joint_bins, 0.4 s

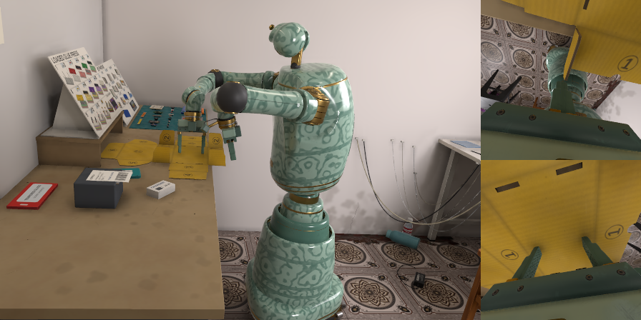R joints 100 22 -97 99 -112 81 -37, 488 -7 19, -1 26 -97, -100 1 1, 79. L joints 113 32 -108 128 -102 89 -116, 329 104 40, -25 0 -97, -1 -100 0, 0. Torso joints 237. Base. Camera 470 1508 528, -11 -94 -33, -99 9 9

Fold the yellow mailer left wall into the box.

123 127 126 125 126 124 128 184 129 128 127 116 131 130 115 0 128 128 128 128
